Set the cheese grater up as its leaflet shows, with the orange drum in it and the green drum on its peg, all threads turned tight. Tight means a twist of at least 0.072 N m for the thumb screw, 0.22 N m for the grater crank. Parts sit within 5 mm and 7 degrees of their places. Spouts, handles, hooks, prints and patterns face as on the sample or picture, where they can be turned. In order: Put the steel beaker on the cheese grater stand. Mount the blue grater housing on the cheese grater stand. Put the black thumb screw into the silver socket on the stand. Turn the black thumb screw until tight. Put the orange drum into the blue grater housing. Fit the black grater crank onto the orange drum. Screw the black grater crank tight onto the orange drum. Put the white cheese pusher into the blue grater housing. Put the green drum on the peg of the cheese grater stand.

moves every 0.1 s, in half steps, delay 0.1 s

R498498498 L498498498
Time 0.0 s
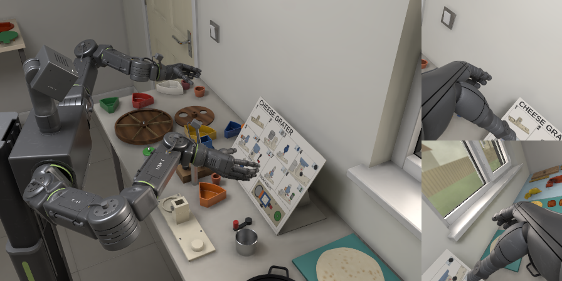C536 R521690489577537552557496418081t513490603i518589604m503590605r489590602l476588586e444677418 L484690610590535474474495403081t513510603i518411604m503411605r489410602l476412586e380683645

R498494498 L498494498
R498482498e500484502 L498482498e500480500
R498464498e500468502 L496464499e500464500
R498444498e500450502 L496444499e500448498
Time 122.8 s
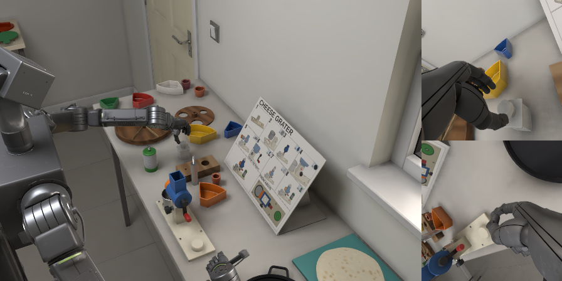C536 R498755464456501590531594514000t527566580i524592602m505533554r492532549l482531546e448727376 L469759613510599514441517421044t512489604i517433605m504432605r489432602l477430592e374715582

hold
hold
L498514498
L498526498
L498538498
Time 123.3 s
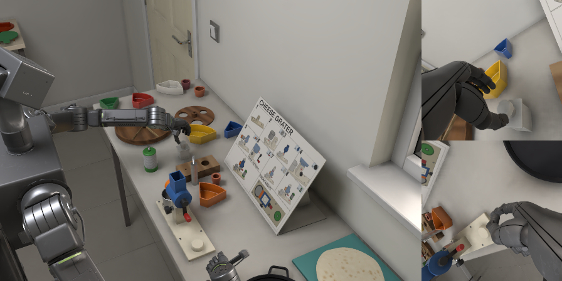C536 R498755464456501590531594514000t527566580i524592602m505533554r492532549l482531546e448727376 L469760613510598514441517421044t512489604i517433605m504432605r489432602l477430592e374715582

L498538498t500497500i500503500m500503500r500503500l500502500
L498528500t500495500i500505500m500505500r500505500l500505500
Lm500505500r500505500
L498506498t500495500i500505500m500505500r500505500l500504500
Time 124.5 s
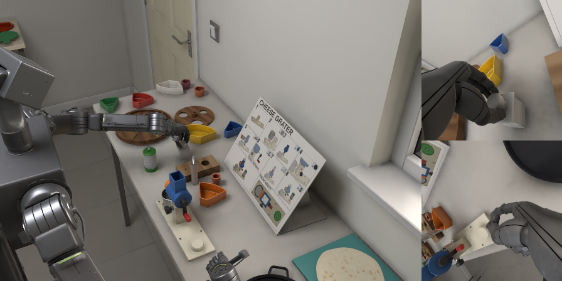C536 R498755464456501590531594514000t527566580i524592602m505533554r492532549l482532546e448727376 L469766613510598514441517421024t512481605i517446606m504444606r489449603l477444592e375717581

Lt502477493i500509497m500505498
Lt502479494i500510497
Li500512496m500508498r500502500l500502500
L498494498
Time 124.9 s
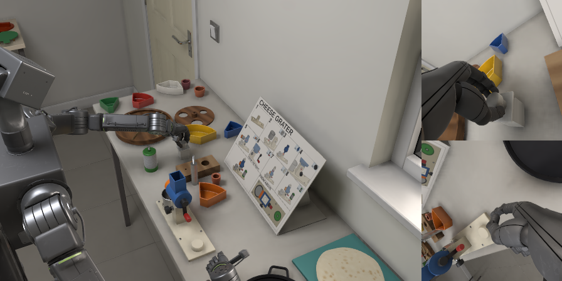C536 R498755464456501590531594514000t527566580i524592602m505533554r492532549l482531546e448727376 L469767613510599514441517421021t513477604i518445605m503443605r489449603l477448592e375717581

L497480496500502500500t501487497i499509498m500507498
L499462492500504500500
L498442476500514500500
L499428460500526500500t501486496
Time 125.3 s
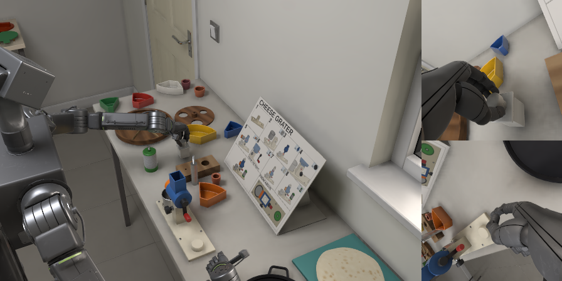C536 R498755464456501590531594514000t527566580i524592602m505533554r492532549l482532546e448727376 L469763613510599514440517422021t513478604i518446606m503444606r489451602l477450592e374717581

L498412443500536500500
L498402431500544500500t501484495i499509497
L497396425500548500500t501482494i499510496m501507497e472450525
L496396421500550500500t502480493i499511496m501508497
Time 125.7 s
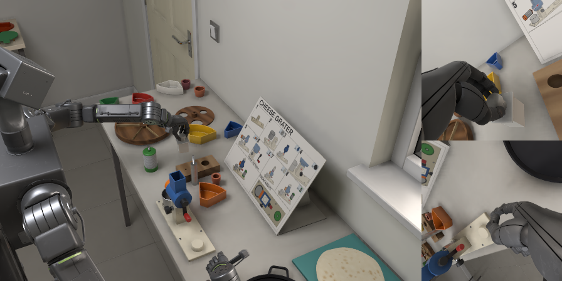C536 R498755464456501590531594514000t527566580i524592602m505533554r492532549l482532546e448727376 L469750604513598512427517434020t513478604i518446606m503444606r489451602l477450592e370712584

L497398417500552500500
L496404413500552500500
L497412407500552500500
L498418401498552500500
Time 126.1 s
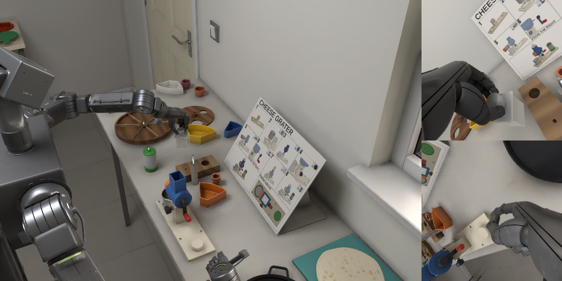C536 R498755464456501590531594514000t527566580i524592602m505533554r492532549l482531546e448727376 L469735591516598509412518457020t513477604i517446605m503444605r489451602l477450592e367705588

L498428397498552500500
L498434391498552500500
L497444385498552500500
L499450380498552500500t500481494
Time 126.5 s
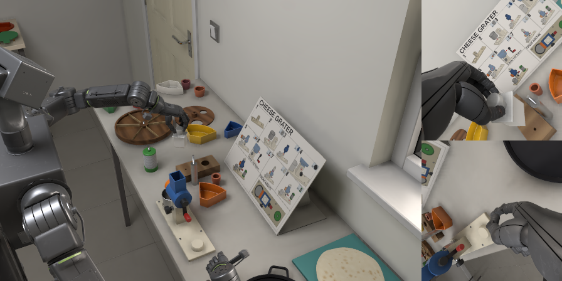C536 R498755464456501590531594514000t527566580i524592602m505533554r492532549l482532546e448727376 L469724575517598504403517482020t513477604i517446605m503444605r489451602l477450592e367701589

L498456376500552500500
L499460372500552498500
L499462372498552498500
L499464372498552500500e559498489
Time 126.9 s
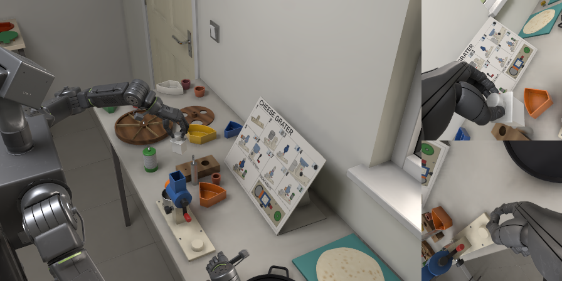C536 R498755464456501590531594514000t527566580i524592602m505533554r492532549l482532546e448727376 L469717556517598499402517509020t512477604i517446605m503444605r489451602l477450592e372701588

L499464372498552500500
L497464372500550500500
L498466378500548500500
L498472391500544500500e566490482
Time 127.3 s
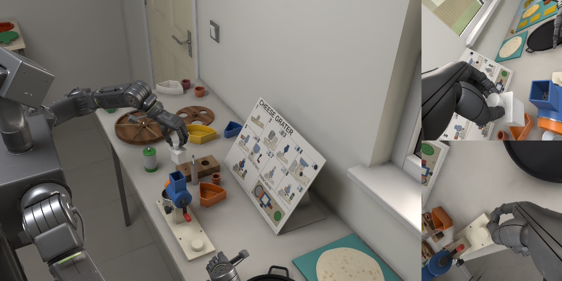C536 R498755464456501590531594514000t527566580i524592602m505533554r492532549l482531546e448727376 L469712536516599494408517536020t512477604i517446605m503444605r489451602l477450592e382700586

L497488417498534500500e548482487
L498504443498524500500t501483495i500510497e529486493
L497510470t501481494i500511497
Lt501484495i500509497m501507497
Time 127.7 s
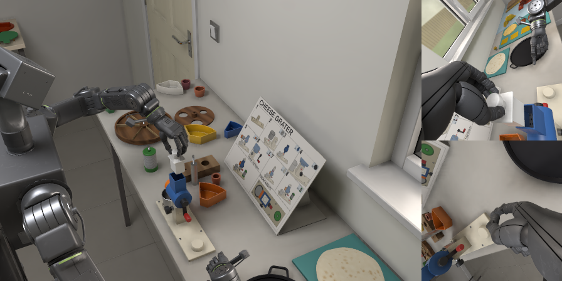C536 R498755464456501590531594514000t527566580i524592602m505533554r492532549l482532546e448727376 L470710523515599491416517552020t512478604i518446605m503444605r489451602l477450592e391699584

Lt500487497i499508498m501506498
hold
hold
Lt501486496i499507498
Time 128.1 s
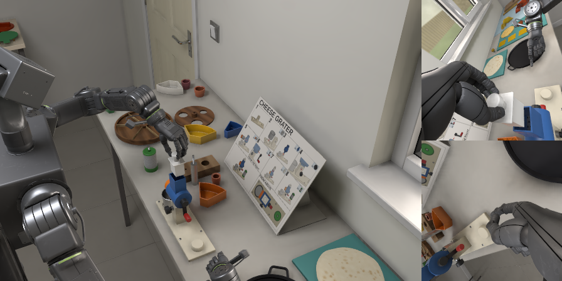C536 R498755464456501590531594514000t527566580i524592602m505533554r492532549l482532546e448727376 L470711522515598491417517553021t512478605i518446605m504444605r489451602l477450592e391699584

hold
L496500501
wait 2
L496506499500500502500
L496514499501498506500
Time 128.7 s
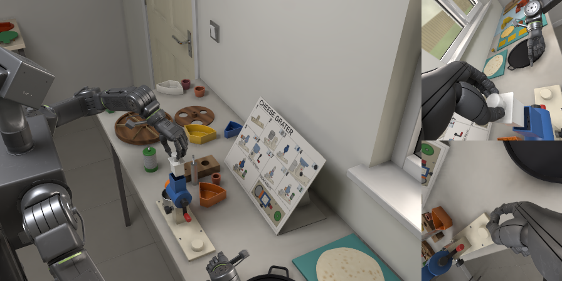C536 R498755464456501590531594514000t527566580i524592602m505533554r492532549l482531546e448727376 L470711522515598491417517553021t512478604i517446605m504444605r489451602l477450592e391699584

L496520499t503485496
L496522499
L498524498
L496526499
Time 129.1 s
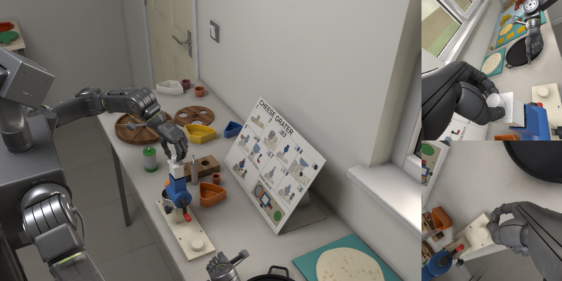C536 R498755464456501590531594514000t527566580i524592602m505533554r492532549l482532546e448727376 L469714522512599491416515552021t513478605i517446605m504444605r489451602l477450592e391699584

L496536501
L496544501
L498546500
L498542498
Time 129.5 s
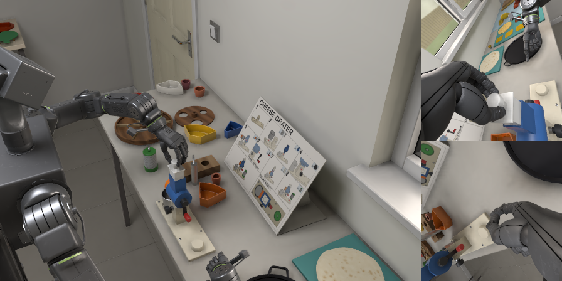C536 R498755464456501590531594514000t527566580i524592602m505533554r492532549l482532546e448727376 L469719522512599491416515552021t513478605i517446605m504445605r489451602l477450592e390702584

L498534500
L498526498
L496516501
hold
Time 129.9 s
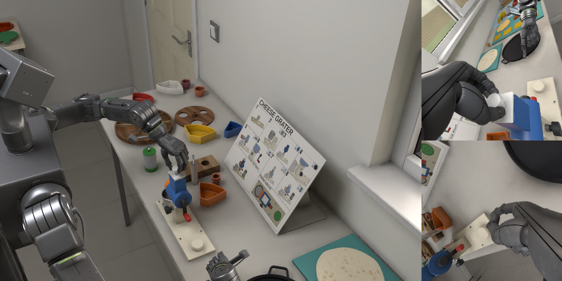C536 R498755464456501590531594514000t527566580i524592602m505533554r492532549l482532546e448727376 L469725522512599491416515552021t513478605i517446605m504445605r489451602l477450592e388705583

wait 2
Lt500493498i500504499m500503499
Lt500501500i500501500m500501500
Li500499500m500499500r500499500l500499500
Lt500501500i500498500m500498500r500498500l500498500
Lt500502500i500497500m500497500r500497500l500497500
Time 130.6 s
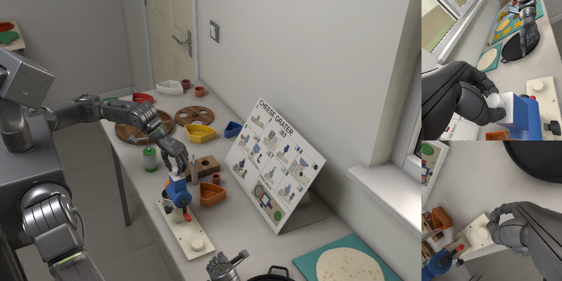C536 R498755464456501590531594514000t527566580i524592602m505533554r492532549l482532546e448727376 L469726522512599491416515552024t513480605i518444606m504443606r489450602l477449592e388705583

L498496500t500503500i500497500m500497500r500496500l500496500
L495478505t500508500i500491500m500492500r500491500l499488500
L491460516502500500500t500508500i500490500m500491500r500486500
L476452547504502499500l500488500
L462456580506504499500t500499500i500500499m500501500r500494500l501495500
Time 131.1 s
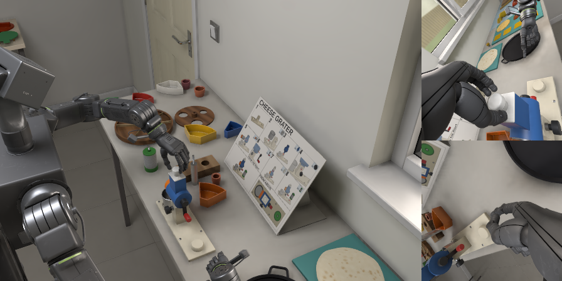C536 R498755464456501590531594514000t527566580i524592602m505533554r492532549l482531546e448727376 L469724523512599491416515552038t513486605i518436606m503436606r489442603l476439592e388704583

L449460609508504499500t500503500i500497500m500498500r500493500l501494500
L440466627508506499500t500508500i500492500m500492500r500489500l501490499
L435474634508506499500t500514500i500485500m500485500r500485500l500486497
L436482638508506497500t500513500i500487500m500487500r500487499l500488497
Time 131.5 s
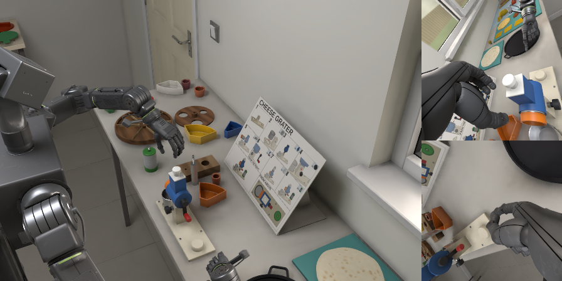C536 R498755464456501590531594514000t527566580i524592602m505533554r492532549l482532546e448727376 L462717537513599495417513554046t513490605i518431606m503432606r489431603l477430592e376698589

L436492638509506496500
L436502638509506496500
L437520635510506498500
L438542629512506498500
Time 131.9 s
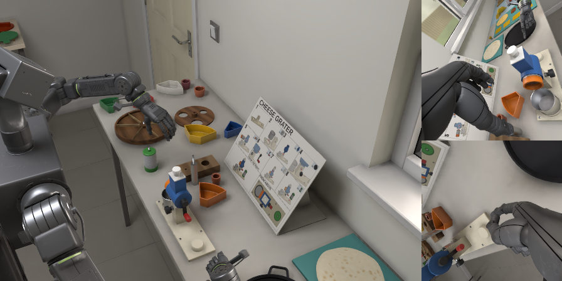C536 R498755464456501590531594514000t527566580i524592602m505533554r492532549l482532546e448727376 L453716559515599499419513558072t513503605i518418606m503419606r489418602l476418589e358692591

L444568618512506498500
L450592605512506498500
L456608593512506498500
L458618583512506498500
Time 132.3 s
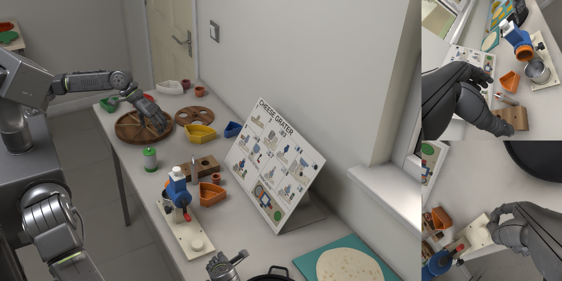C536 R498755464456501590531594514000t527566580i524592602m505533554r492532549l482531546e448727376 L444725578516599503422511561072t513503605i518418606m503419606r489418602l477418589e346688590

L461620574510506498500
L465614567510504498500
L471594554508504497500
L477572541
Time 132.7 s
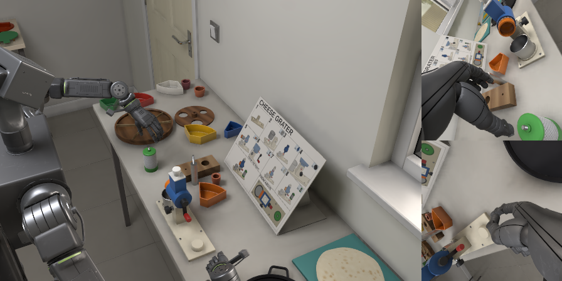C536 R498755464456501590531594514000t527566580i524592602m505533554r492532549l482532546e448727376 L438743591517598507424509564072t513503605i518418606m503419606r489418602l477418589e343689589

L484544525506502499500
hold
hold
hold
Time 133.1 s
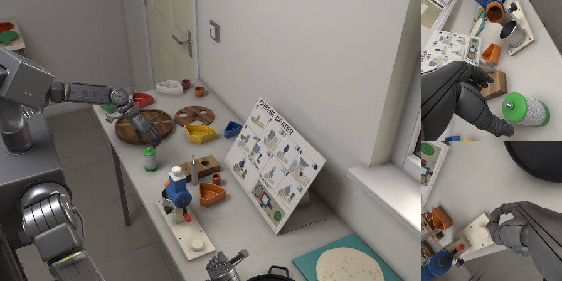C536 R498755464456501590531594514000t527566580i524592602m505533554r492532549l482531546e448727376 L435752597518598510425508565072t513503605i518418606m503419606r489418602l477418589e343691589

L498500498500500500500
hold
hold
L501512496
L501528496500498500500e508508501
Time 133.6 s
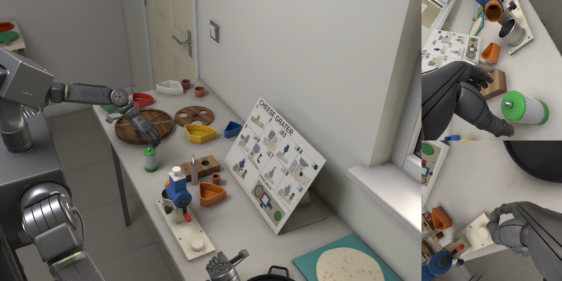C536 R498755464456501590531594514000t527566580i524592602m505533554r492532549l482532546e448727376 L435753597518598510425507565072t513503605i518418606m503419606r489418602l477418589e343691589

L501538496
L501542496
L500542498
L498542498
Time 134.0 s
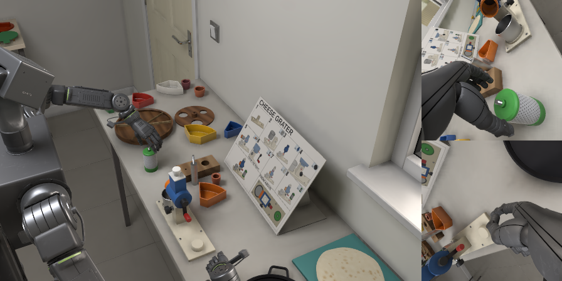C536 R498755464456501590531594514000t527566580i524592602m505533554r492532549l482531546e448727376 L436759596518598510424507565072t513503605i518418606m503419606r489418602l477418589e345693589

L498540498
L498536498t500498500i500502500m500502500r500504500l500501501
L497526496t500495500i500504500m500504500r500506500l500503501
L498514498r500506500l500504502
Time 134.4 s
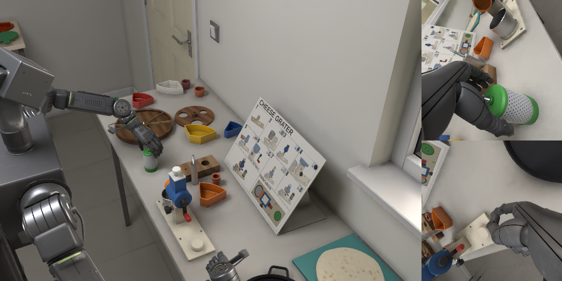C536 R498755464456501590531594514000t527566580i524592602m505533554r492532549l482532546e448727376 L436765596518598510424507565070t513502605i518419606m503420606r489420602l477418589e346696588

Lt500496500i500503500m500504500r500506500l500505502
Lt500496500i500503500m500504500r500506500l500505501
Lt500496500i500503500m500504500r500506500l500505501
Lt500496500i500503500m500505500r500506500l500505500
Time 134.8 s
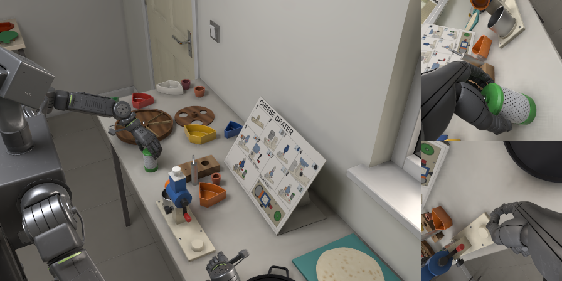C536 R498755464456501590531594514000t527566580i524592602m505533554r492532549l482532546e448727376 L436766596518598510424507565060t513497605i518424606m504425606r489427602l477426592e346697588

Lt500496500i500503500m500505500r500505500l500505500
Lt500496500i500503500m500505500r500505500l500504500
Lt500496500i500503500m500505500r500505500l500505500
Lt500496500i500504500m500505500r500505500l500505500
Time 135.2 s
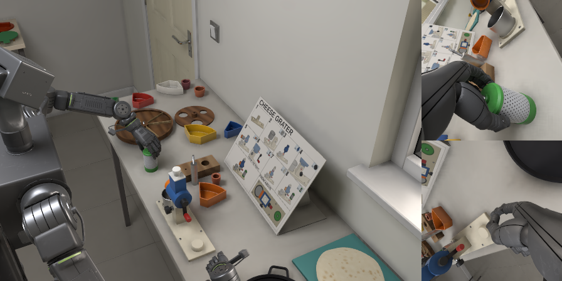C536 R498755464456501590531594514000t527566580i524592602m505533554r492532549l482531546e448727376 L436766596518598510424507565052t513492605i518427606m504430606r489434602l477432592e346697588

Lt500501500m500501500r500505500
Li500504500m500500499r500505500l500505500
Li500504500r500504500l500505500
Li500504500r500504500l500505500
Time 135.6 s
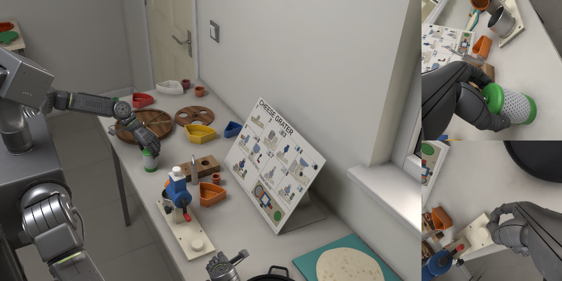C536 R498755464456501590531594514000t527566580i524592602m505533554r492532549l482531546e448727376 L436766596518598510424507565050t513494605i518431606m503431606r489439602l477437592e346697588

Li500501500r500499500l500505500
Lt500491500i500503500m500502500r500496500l500495500
Lt501482498i500507499m500504499
Lt501476497i500511498m500506499r500498500
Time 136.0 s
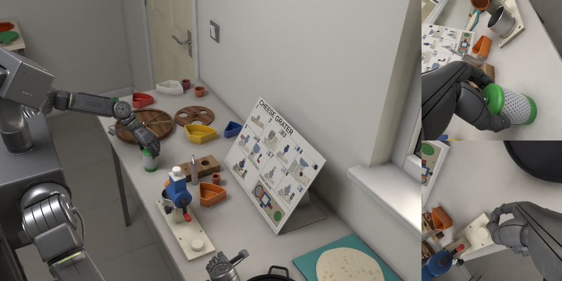C536 R498755464456501590531594514000t527566580i524592602m505533554r492532549l482532546e448727376 L436766596518598510424507565048t513493605i518432606m503432605r489438602l477439592e346697588

L499498496t501479497r500502500
Lt501478497i499515498m500509499l500502500
hold
Lr501503500
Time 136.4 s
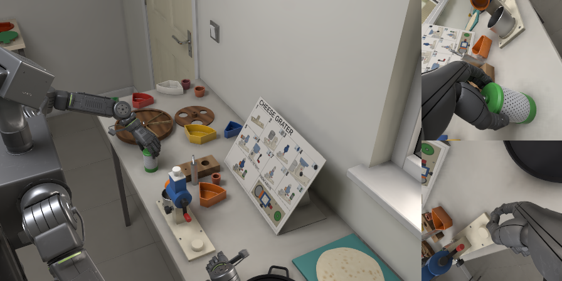C536 R498755464456501590531594514000t527566580i524592602m505533554r492532549l482532546e448727376 L436766596518598510424507565046t513491605i518432605m503432605r489438602l477436592e346697588

Lt501478496
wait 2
L500478498
L501456496
L505424493
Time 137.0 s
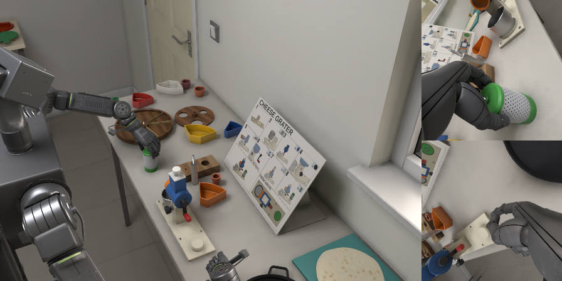C536 R498755464456501590531594514000t527566580i524592602m505533554r492532549l482531546e448727376 L436766596518598510424507565046t513491605i517433606m503433605r490439602l477437592e346697588

L508400488
L512376486
L514360485500498500500
L515350483
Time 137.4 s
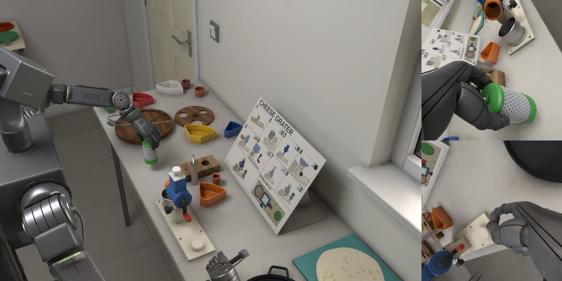C536 R498755464456501590531594514000t527566580i524592602m505533554r492532549l482532546e448727376 L437752595518598510424507565046t513491605i517433606m503433605r490439602l477437592e344691589

L517346483
L519346480500498500500
L520348476
L530356466500498500500e545494510
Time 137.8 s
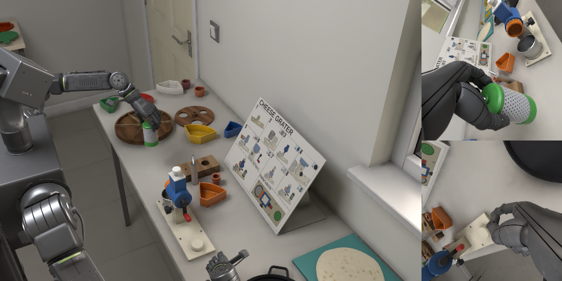C536 R498755464456501590531594514000t527566580i524592602m505533554r492532549l482531546e448727376 L440729592518598511423507564046t513491605i517433606m503433605r490439602l477437592e344686590

L544366451500496500500e561502511
L563388432e590508512
L578412413e605512509
L591442398500498500500e617504505
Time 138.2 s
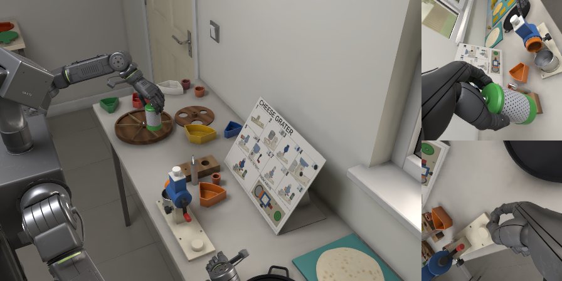C536 R498755464456501590531594514000t527566580i524592602m505533554r492532549l482532546e448727376 L446707586517598511422507563046t513491605i517433606m503433605r490439602l477437592e352686591

L598464389500498500500e618500499
L599482385e617490493
L596492379500498498500e617492485
L589496374500498498500e612490480
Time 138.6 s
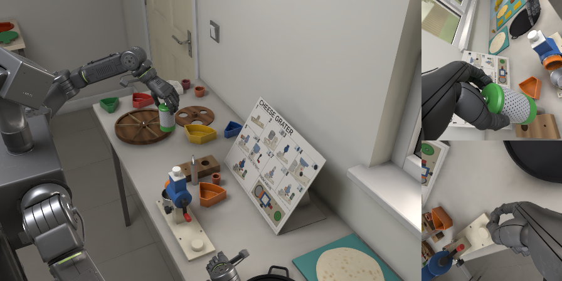C536 R498755464456501590531594514000t527566580i524592602m505533554r492532549l482532546e448727376 L461700570516598511422506562046t513491605i517433606m503433605r490439602l477437592e370686592

L579498366500498498500e615494471
L568500360500498498500e610494466
L555500354500498498500e601484463
L542500350500498498500e594478461
